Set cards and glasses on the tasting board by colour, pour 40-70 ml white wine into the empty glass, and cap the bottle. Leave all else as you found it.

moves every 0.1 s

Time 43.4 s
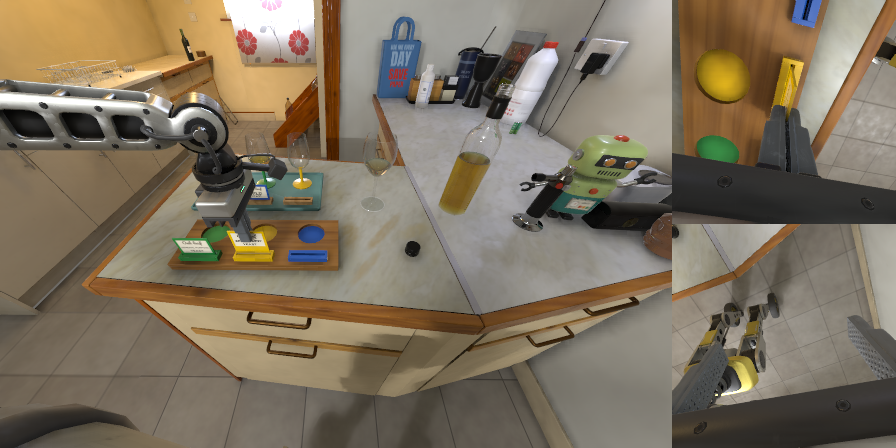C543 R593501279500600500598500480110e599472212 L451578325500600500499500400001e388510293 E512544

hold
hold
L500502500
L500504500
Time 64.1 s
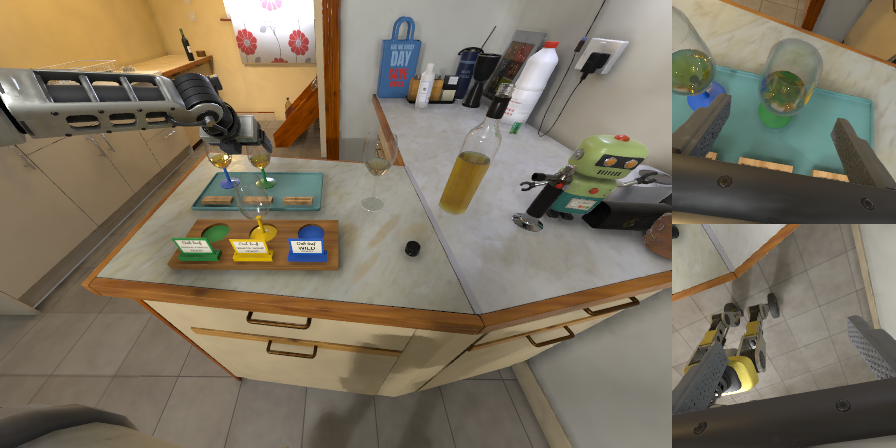C543 R593500279500600500598500480110e599472212 L439564391501571571600500499093e392513298 E512544

L501522522
L500524524e517506515
L500522522
L500518519
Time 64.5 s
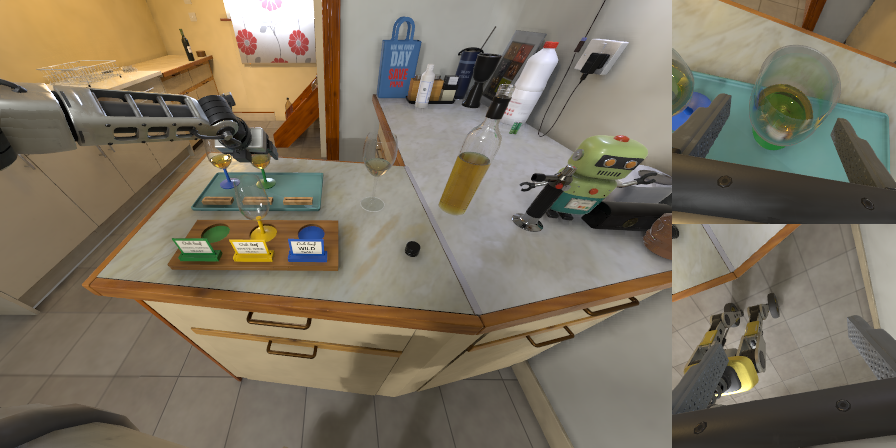C543 R593501279500600500598500480110e599472212 L439574401501571570600500499093e399516304 E512544

L500514514
L500509509
L500504504
hold
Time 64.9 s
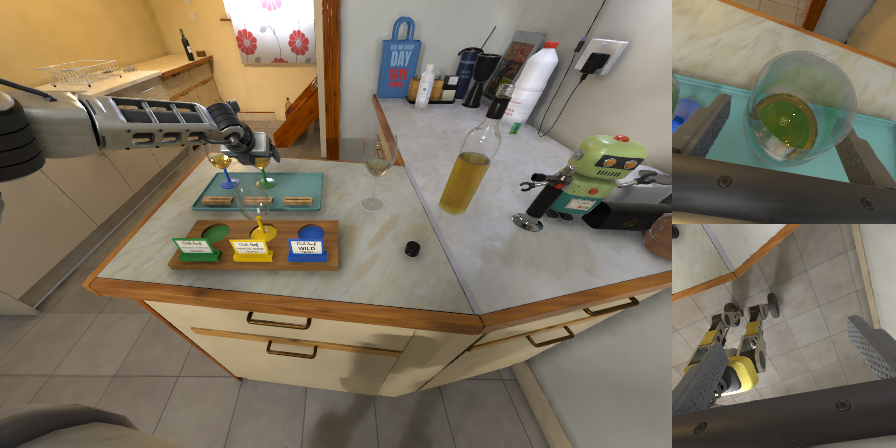C543 R593501279500600500598500480110e599472212 L439577404501571571600500499093e402519306 E512544

L500500500
L500500500500500500468
hold
hold
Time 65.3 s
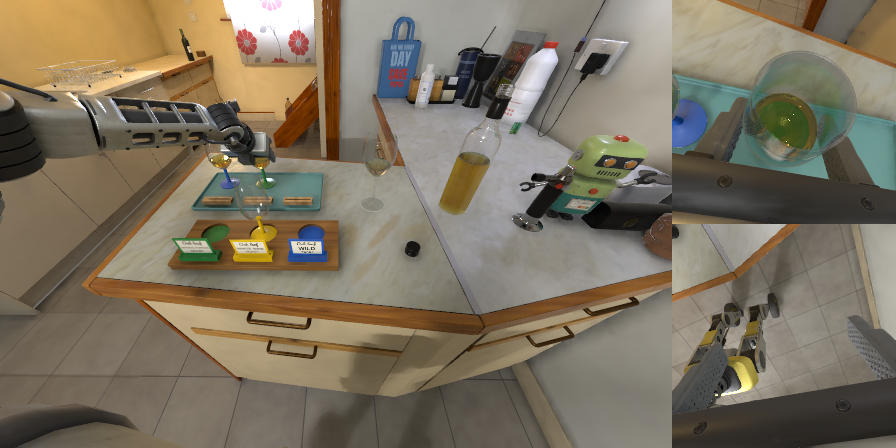C543 R593501279500600500598500480110e599472212 L439577404501571571600500499064e402519307 E512544

hold
hold
L500500500500500500495
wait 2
L500492500
L500484498
L500478490
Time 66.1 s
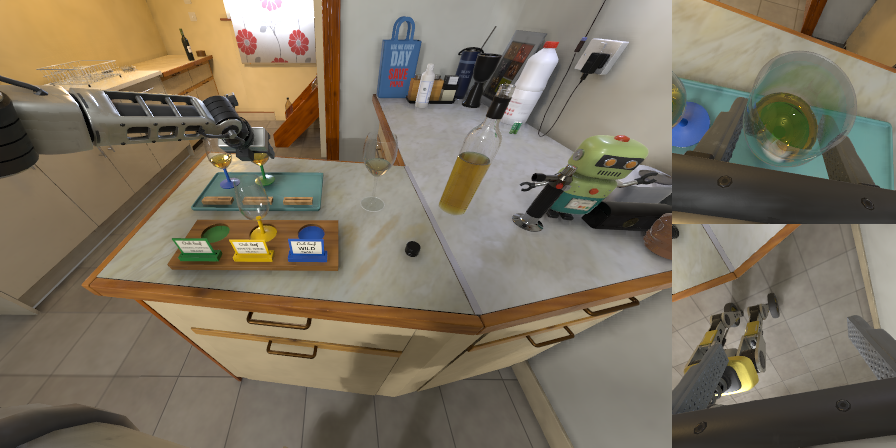C543 R593501279500600500598500480110e599472212 L439573404501571570600500499064e402517306 E512544

L500478479
L500483466
L498489458
L487494458e471498473
